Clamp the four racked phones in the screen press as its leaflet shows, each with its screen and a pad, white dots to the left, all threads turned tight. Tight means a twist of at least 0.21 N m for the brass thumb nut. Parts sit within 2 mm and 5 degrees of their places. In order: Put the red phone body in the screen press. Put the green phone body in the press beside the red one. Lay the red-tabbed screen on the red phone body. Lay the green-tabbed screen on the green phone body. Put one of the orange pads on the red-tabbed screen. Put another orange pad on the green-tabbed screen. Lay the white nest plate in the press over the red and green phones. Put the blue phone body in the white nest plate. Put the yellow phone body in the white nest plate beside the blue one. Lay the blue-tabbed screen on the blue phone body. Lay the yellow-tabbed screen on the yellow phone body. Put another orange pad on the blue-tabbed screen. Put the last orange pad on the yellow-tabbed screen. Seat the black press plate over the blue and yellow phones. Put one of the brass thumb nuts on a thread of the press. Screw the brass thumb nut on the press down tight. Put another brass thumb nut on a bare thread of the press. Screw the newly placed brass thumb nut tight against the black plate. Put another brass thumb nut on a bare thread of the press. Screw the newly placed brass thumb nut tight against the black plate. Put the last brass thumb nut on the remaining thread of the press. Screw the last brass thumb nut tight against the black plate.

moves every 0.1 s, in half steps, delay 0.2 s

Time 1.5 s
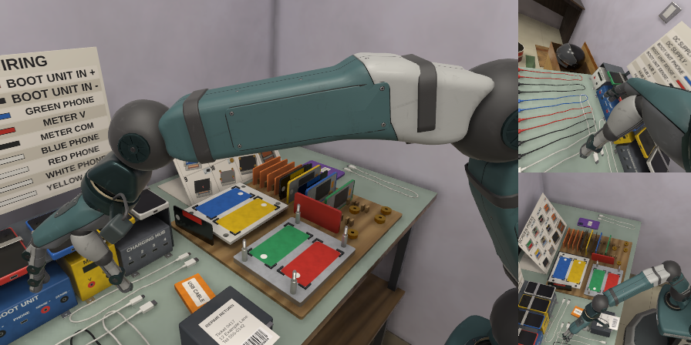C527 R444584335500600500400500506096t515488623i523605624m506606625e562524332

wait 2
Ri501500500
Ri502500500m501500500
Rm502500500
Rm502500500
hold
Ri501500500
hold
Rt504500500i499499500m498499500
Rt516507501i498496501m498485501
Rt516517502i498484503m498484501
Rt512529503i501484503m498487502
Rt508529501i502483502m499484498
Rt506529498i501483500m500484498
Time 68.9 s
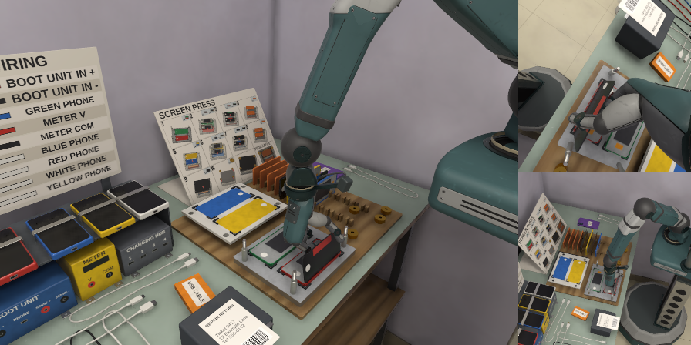C527 R536619398554577535439564453016t556512618i519546619m505540564e559479395

R479514521500510506500
R479516519500510506500
R481518517500510506500
R483520517500508506500
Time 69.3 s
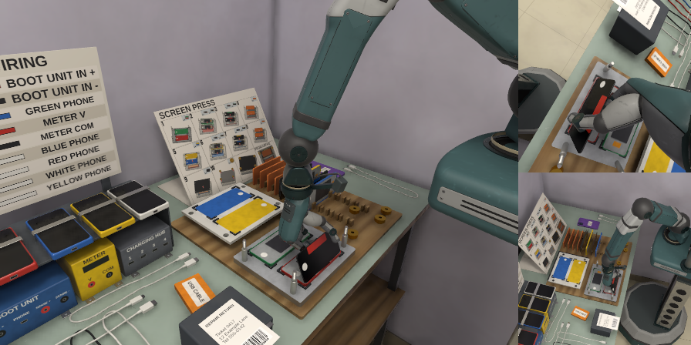C527 R533620401553578532435562457016t557512618i519546619m505540564e558481397

R485524517500508506500
R487526515500508506500
R491526511500506506500
R491526509500506506500
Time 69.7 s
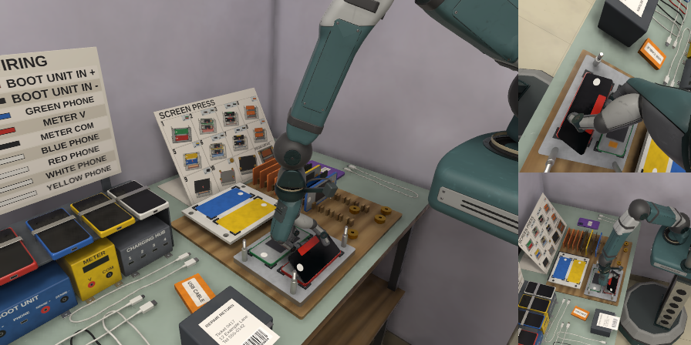C527 R529625405552580529430560461017t557512618i519546620m505540564e555485400

R489518511
R487504515500504502500
R489484513
R491466509500502500500
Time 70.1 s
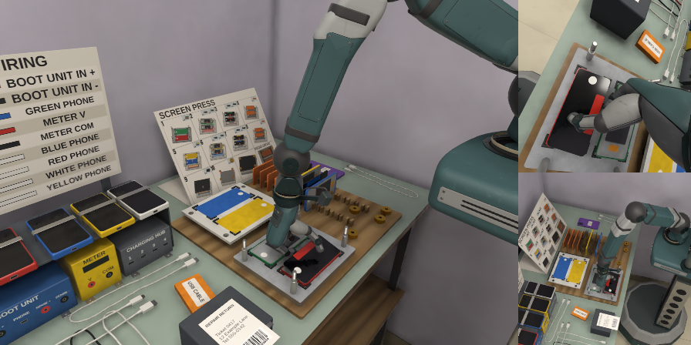C527 R527630407551582527426558465017t557512618i519546620m505540564e553489402

R496450504
R502442500
R504460498
R502484498
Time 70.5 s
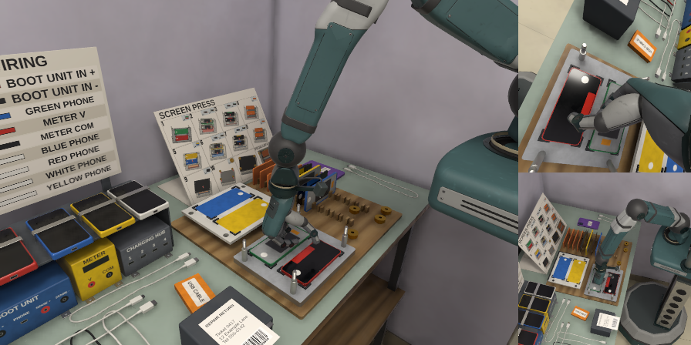C527 R525624409551582527426558466016t557512618i519546620m505540564e556485403

hold
hold
Rt486495504i502508504m500498504
Rt481511505i501511504
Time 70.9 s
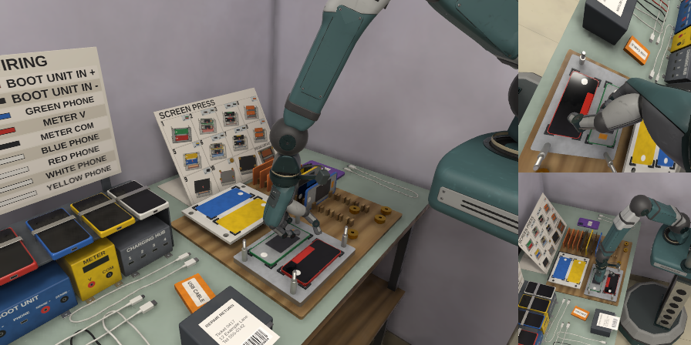C527 R525619408551582527426558466017t557512618i519546620m505540564e559481402

Rt481523504i500514505m500498504
Rt483526501i499516504
Rt485529495i500516504
Rt489530487i500516502
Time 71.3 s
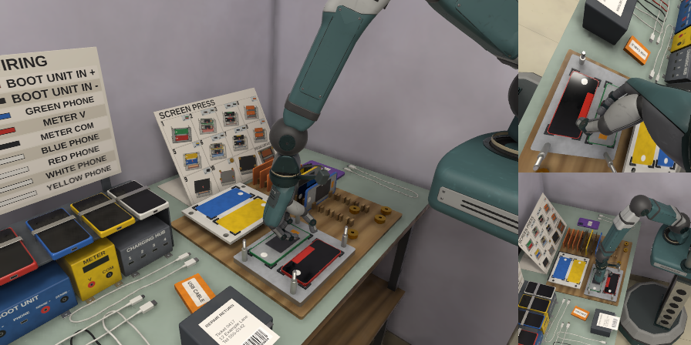C527 R525619408551582527426558466012t539520623i520557624m505538568e559481402

Rt493529484i501516501
Rt498525481i501516500
Rt501519483i501516499
Rt503515486i500513498
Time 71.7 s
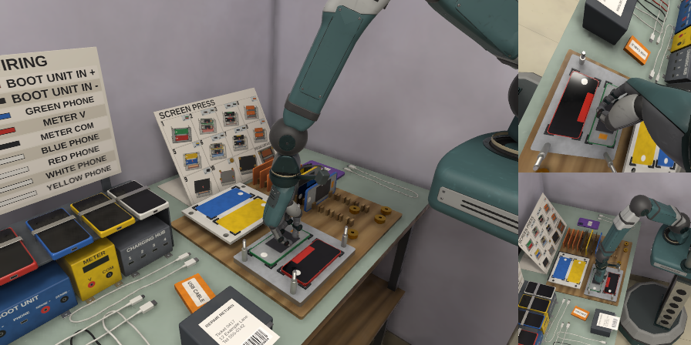C527 R525619408551582527426558466000t523557613i520578628m505537569e559481402

Rt502512490i500510499
Rt502508492
R500498506500504502500t501505494i500504499
R505492538501524508500i500503499
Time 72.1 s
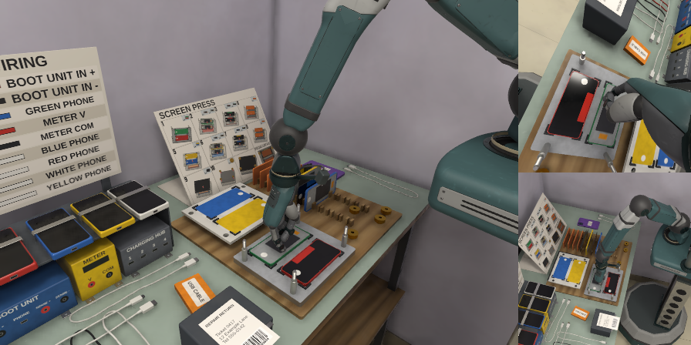C527 R525619408551582527426558466000t525578595i521597626m505537569e559481402

R507486576501546518500
R513480607502566526500
R516476621502576530500
R517474629502578532500
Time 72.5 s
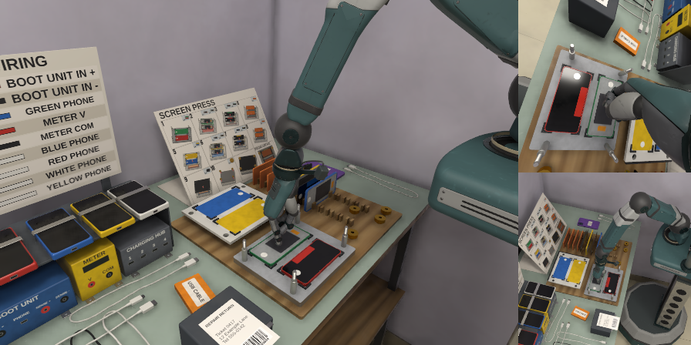C527 R525617416550585519418553479000t526579594i521603625m505537569e561479407

R519476631502578532500
R521476631502576534500t500503495
R521478625504570534500
R519482607504556530500
